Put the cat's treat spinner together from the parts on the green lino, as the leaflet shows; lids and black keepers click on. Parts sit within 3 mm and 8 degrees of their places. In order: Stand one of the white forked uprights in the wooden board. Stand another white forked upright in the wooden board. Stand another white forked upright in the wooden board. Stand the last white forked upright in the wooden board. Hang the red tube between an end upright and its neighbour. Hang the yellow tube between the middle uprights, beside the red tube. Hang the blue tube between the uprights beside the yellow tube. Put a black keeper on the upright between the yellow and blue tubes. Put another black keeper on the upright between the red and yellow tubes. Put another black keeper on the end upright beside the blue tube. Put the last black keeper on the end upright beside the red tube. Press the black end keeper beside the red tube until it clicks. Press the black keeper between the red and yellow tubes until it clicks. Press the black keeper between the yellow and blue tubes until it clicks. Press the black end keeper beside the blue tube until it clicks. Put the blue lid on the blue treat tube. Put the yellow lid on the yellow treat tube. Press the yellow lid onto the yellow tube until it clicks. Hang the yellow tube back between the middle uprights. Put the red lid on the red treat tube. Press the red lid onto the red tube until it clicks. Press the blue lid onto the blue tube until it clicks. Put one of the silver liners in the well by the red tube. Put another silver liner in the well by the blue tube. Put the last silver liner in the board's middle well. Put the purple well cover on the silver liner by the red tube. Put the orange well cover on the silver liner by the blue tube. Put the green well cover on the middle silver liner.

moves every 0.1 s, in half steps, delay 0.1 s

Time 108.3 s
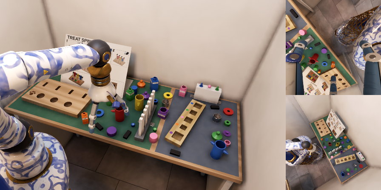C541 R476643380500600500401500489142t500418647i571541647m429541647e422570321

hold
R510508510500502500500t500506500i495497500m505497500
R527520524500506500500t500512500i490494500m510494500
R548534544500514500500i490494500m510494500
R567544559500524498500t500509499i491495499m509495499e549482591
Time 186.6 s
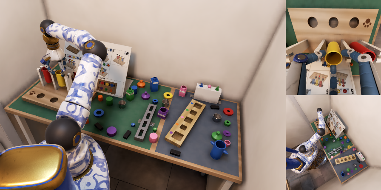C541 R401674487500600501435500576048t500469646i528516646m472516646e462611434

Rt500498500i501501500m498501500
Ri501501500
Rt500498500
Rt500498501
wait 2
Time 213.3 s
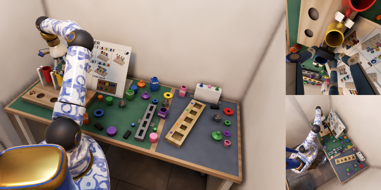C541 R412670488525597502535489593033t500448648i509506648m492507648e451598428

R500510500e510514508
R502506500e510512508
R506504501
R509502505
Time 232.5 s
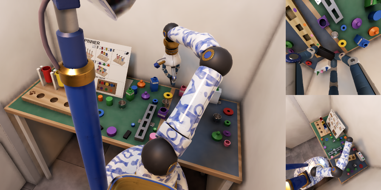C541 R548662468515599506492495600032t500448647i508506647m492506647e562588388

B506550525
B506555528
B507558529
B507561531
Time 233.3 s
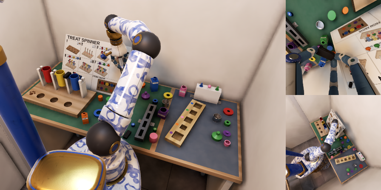C541 R480662487514599509476495597032t500448647i508506647m492506647e507588409

B507563532
B507561531
B507558529
B506554527
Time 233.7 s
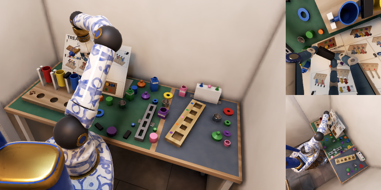C541 R436662492513599510466495594032t500448647i508506647m492506647e467588419

B506549525
B505544523
B505539520
B504533517
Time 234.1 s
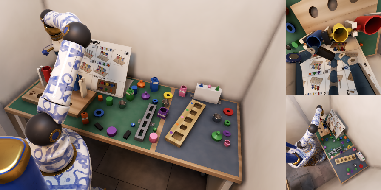C541 R409662494512599511460495591032t500448647i508506647m492506647e449588422

B504526513
B503519509
B502511506
hold
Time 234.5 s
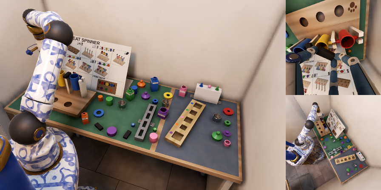C541 R391662494512599511456495590032t500448647i508506647m492506647e434588423

hold
hold
hold
hold
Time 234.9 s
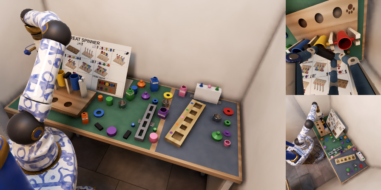C541 R390662493511599511456495590032t500448647i508506647m492506647e433588424

R502494502500504500500
R505492505500510500500
R505498505502530498500
R503506506503550495500
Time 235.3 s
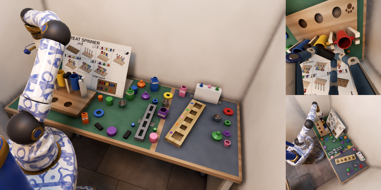C541 R390661494512599511459495591032t500448647i508506647m492506647e432588424

R501508506503560495500
R501508504503562493500e479516520
R503508504503562493500e484524525
R503512506501560494500e489532528
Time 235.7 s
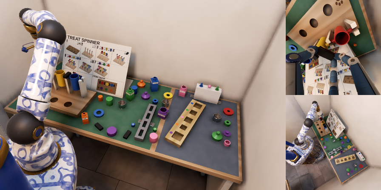C541 R391663495519598507497494600032t500448647i508506647m492506647e427589426

R503518504501548496500e490528524
R503524504501536496500e491520518
R502520502500520498500e494512509
hold
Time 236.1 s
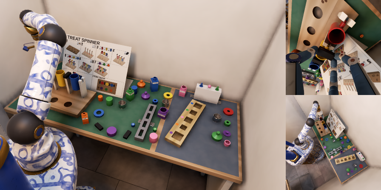C541 R392666496524597500531492595032t500448647i508506647m492506647e425595431

R500502500
R500500500
hold
hold
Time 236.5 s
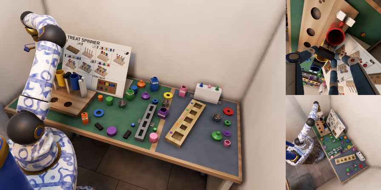C541 R392668496524597499534492594032t500448647i508506647m492506647e425596432

hold
hold
hold
hold
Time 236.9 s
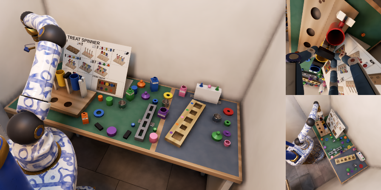C541 R392668496524597499534492594032t500448647i508506647m492506647e425596432

hold
R498498498
hold
hold
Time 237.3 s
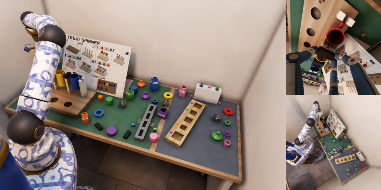C541 R391668496524597499534492594032t500448647i508506647m492506647e425596432

hold
R498510502502502500500
R496518503e505512507
R496520501e508516511
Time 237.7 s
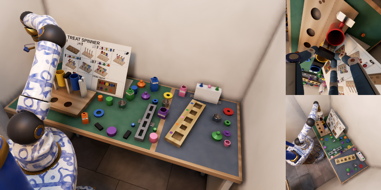C541 R391669496525597500535492593032t500448647i508506647m492506647e425597433

R500514500502500500500e510512508
R500510500e507508505
R500506500
R504502501
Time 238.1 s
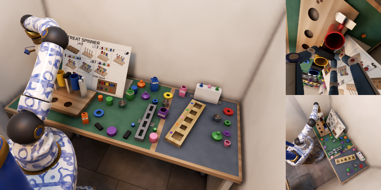C541 R391672496525597500535491593032t500448647i508506647m492506647e426598434

R509500503
R509500503500500502500
R504502501499500506500
R506504501501500516500
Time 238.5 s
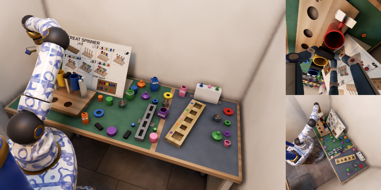C541 R392672496524597500535491593032t500447647i508506647m492506647e428599433

R508506501500500524500
R508508501501500528500
R502510500501500528500
R500508500501500518500
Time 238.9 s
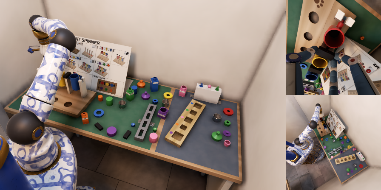C541 R393673496507600501536497593032t500447647i508506647m492506647e438600431

hold
hold
R500502500500500500500
hold
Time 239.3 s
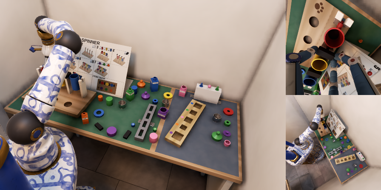C541 R392674496501600501536499593032t500447647i508506647m492506647e439600431

Rt500491499i503501500m497502500
hold
Rt500491499
Rt500493499i503502500
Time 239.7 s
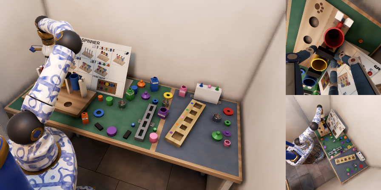C541 R393674496501600501536499593039t500440646i510506647m490507647e439600431

Rt500497500m499500500
Ri501500500
Rt500500501
Rt500499501
Rm499500499
Rt500498500
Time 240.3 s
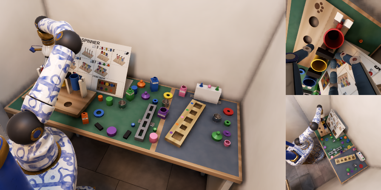C541 R393674496501600501536499593045t500435647i512507647m489507647e439600431

Rt500497500
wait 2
R504502499505498515500
R508502499512498532500
R514500498515500540500
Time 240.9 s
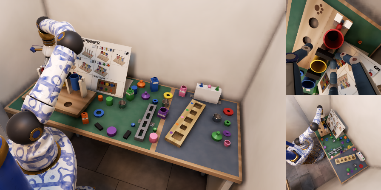C541 R393674496491599505536499593047t500432647i512507647m488507646e445600428

R511500496516500542500
R508502497516498542500
R510502496513498538500
R506500497508498525500
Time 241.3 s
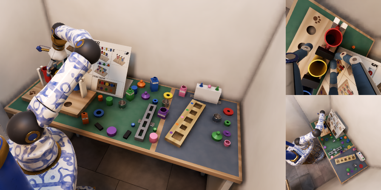C541 R394674496466593514536499593047t500432647i512507647m488507646e458603422

hold
R498500498500500502500
R500500498
hold
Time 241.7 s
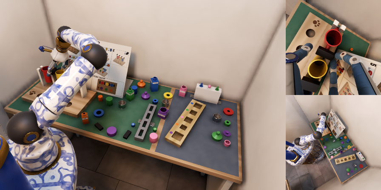C541 R394674496459590516535499594047t500432647i512507647m488507646e464607419

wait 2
Rt500510501i497498500m502498500
hold
Rt500510501
Rt500510500i497498500m503499500
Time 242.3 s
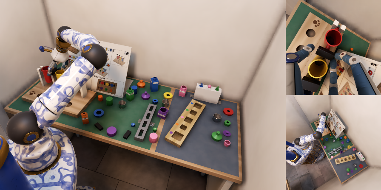C541 R394674495459590516535499594039t500441648i510506647m490506647e464607419

Rt500510500m503499500
Rt500510500
Rt500510499i496497498m502498500
Rt500511499i496495497m501496500
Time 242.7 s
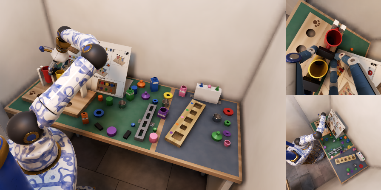C541 R394674495459590516535499594034t500447648i509506648m491507647e464607419

Ri496493497m501494500
Rm502493499
Rm503493497
Rm503492497
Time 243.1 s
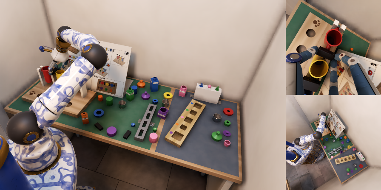C541 R394674495459590516535499594033t500448647i507507647m491507649e464607419

hold
R498498500499500496500
R494496501495500485500
R490494502489500473500
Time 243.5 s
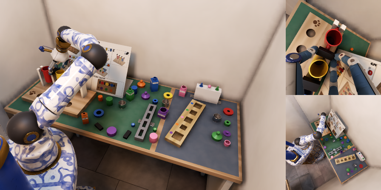C541 R394674495460590516535499594033t500448647i507506647m491506648e464606419

R489494504488502468500
R489496504488500468500
R490498504491500469500
R492500503491500471500
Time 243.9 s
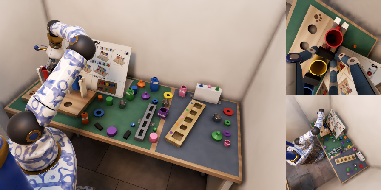C541 R392674496482598508535499594033t500448647i507506647m491506648e448600426

R494502501491500471500
R496504501492500475500
hold
R498500500
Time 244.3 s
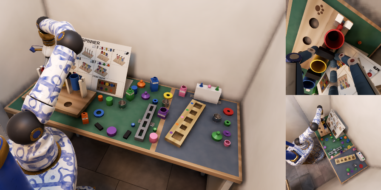C541 R392674496500600501535499594033t500448647i507506647m491506648e439600431

R500498500500500498500
hold
hold
hold
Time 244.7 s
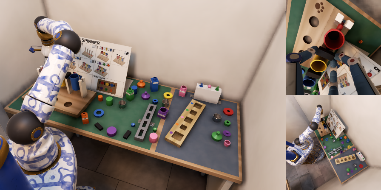C541 R392674496502600501535498594033t500448647i507506647m491506648e438600431

Rt500491499i503502500m497501500
Rm497500500
Rt500491499
Rt500492499m497501500
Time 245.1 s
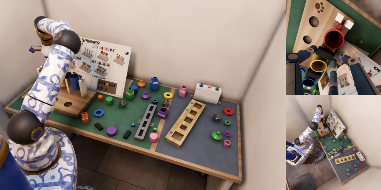C541 R392674496502600501535498594038t500442647i509507647m489506648e438600431

Rt500496500i499500500m498502500
hold
Rt500499501i499499500m500500499
Rt500498501i501499500
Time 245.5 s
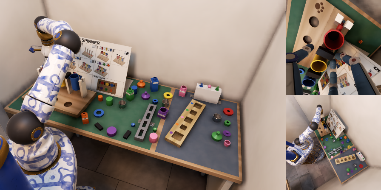C541 R392674496502600501535498594045t500435646i509508647m487508648e438600431

Rm501499499
Rt500497500i502500500m501500499
hold
hold
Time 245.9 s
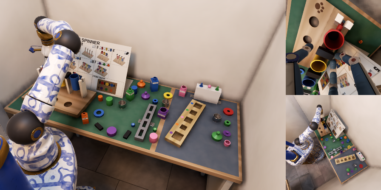C541 R392674496502600501535498594047t500433647i510507647m488507647e438600431

hold
Ri500500499
hold
hold
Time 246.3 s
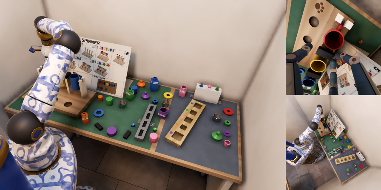C541 R392674496502600501535498594047t500432647i511507647m488507647e438600431

hold
R500488498t500502500
R503474495t500503500
R516456487
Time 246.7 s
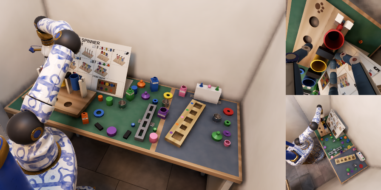C541 R392674496502600501535498594047t500432647i511507646m488507647e438599431

R532450474500502500500i501500500
R560464451
R584486432498502500500
R598500422498504500500
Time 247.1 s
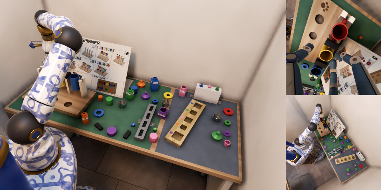C541 R398665491501600502536498593046t500435647i511507646m488507647e443593423

R600504419e572472412
R602510421498504500500
R604514423498504500500
R603520425496506501500
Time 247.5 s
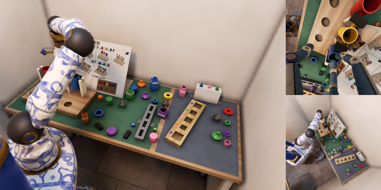C541 R421666472501600502538498592046t500435647i512507646m488507647e461585400

R603522427
R603526429498504500500
R603526429498506500500e540508414
R603528429498506498500e536514416
